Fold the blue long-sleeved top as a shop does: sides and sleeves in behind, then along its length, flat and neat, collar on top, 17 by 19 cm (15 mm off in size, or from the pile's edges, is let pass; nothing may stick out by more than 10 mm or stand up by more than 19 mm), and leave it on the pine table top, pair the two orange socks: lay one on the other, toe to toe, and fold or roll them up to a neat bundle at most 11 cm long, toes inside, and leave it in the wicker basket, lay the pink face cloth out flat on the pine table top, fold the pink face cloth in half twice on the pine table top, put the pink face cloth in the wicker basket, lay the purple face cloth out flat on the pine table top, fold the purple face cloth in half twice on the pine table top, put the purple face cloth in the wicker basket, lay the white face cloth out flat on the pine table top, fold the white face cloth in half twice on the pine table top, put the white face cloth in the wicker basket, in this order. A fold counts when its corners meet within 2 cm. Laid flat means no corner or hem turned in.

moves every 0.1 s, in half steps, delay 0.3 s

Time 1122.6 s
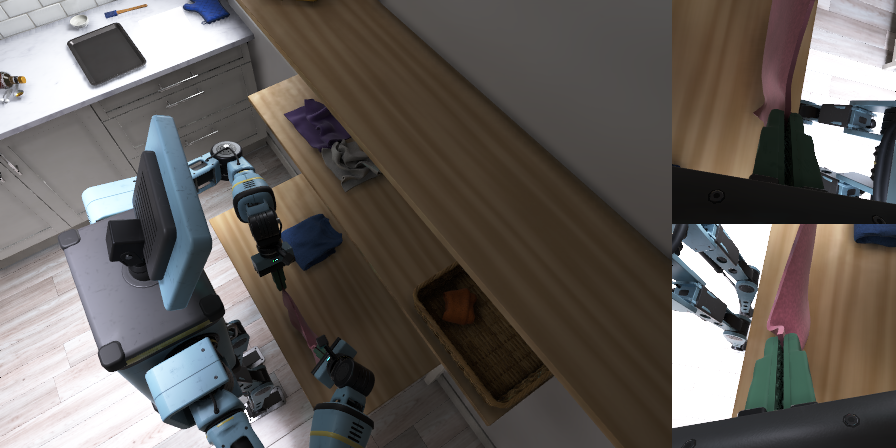C559 R477798330459577550563485576003e469745233 L450798375515587452414487451003e407766468

hold
hold
R521502512496500498500 L519502513504500502500
R541506522494500495500 L539506526507500502500
R547514527491500494500 L547512530510500503500
R544520527490500493500e543492538 L544518527510500503500e514486492
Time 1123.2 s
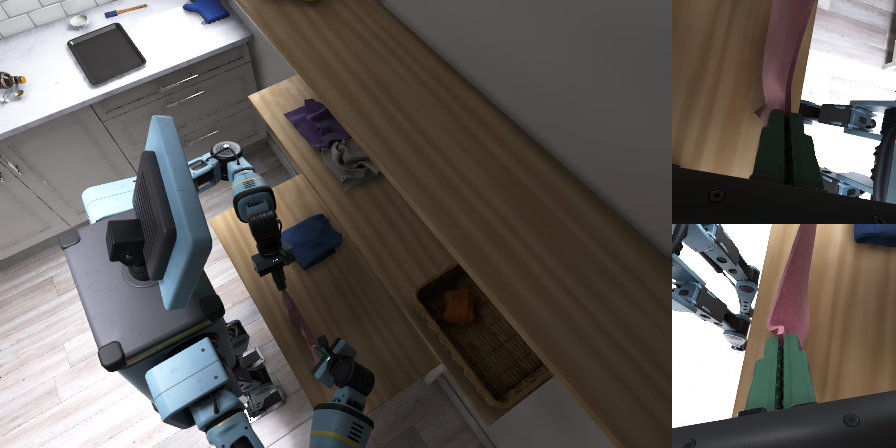C559 R477798330459577550563485576003e469745233 L450798375515587452414487451003e407766468

R540528525490498490500 L540528525511500502500
R539536523492498489500 L538536525511500502500
R536544523492498489500 L536544523511500502500
R537544520492496486500 L536544523513500501500
R534544520494496485500 L533542521513500501500
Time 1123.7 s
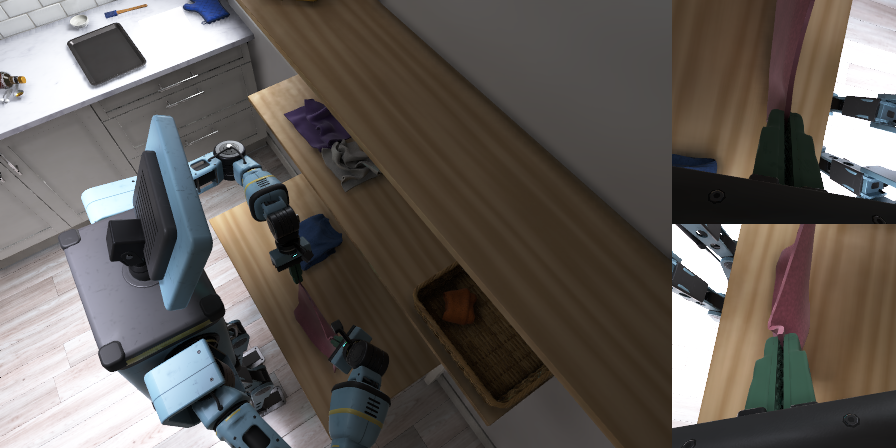C559 R489802337464583543562487578003e481744243 L462802382512591460414489450003e410763466

R531546519494496485500 L533544521513498501500
R531546519493494483500 L533546521513498501500
R534546520490492483500 L533546521513500501500
R533546518490492483500e526502543 L531546519513500501500
R527546517491492484500e522502541 L529544519513500501500
